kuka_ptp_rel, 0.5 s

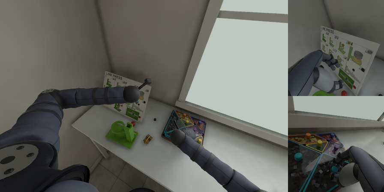R joints 36 17 -72 93 -3 -97 124, 524 -76 933, 28 13 -95, 59 -80 6, 12, tips 15 31 124, 24 58 125, 7 58 125, -11 43 56, -22 42 51. L joints 61 53 -73 122 29 -102 126, 528 266 1119, 30 -11 -95, -49 -87 -5, 34, tips 15 -22 125, 24 -71 126, 6 -71 125, -10 -40 66, -22 -39 60. Torso joints 881. Base. Camera 126 32 1596, 66 28 -70, 39 -92 0

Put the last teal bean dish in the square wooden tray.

R: PTP_REL {A1 -0.31, A2 -0.07, A3 -0.50, A4 -1.29, A5 -0.24, A6 1.28, A7 0.67}
R: GRIP(0.0)
R: SET_thumb({thumb_x -0.9, thumb_y -12.9, thumb_z 5.0})
R: SET_index({index_x 2.2, index_y 6.5, index_z 2.9})
R: SET_middle({middle_x 1.0, middle_y 7.1, middle_z 3.8})
L: PTP_REL {A1 0.09, A2 -0.03, A3 0.06, A4 -0.01, A5 0.10, A6 -0.08, A7 -0.07}
L: GRIP(34.5)
SET_torso({t1 -0.8})
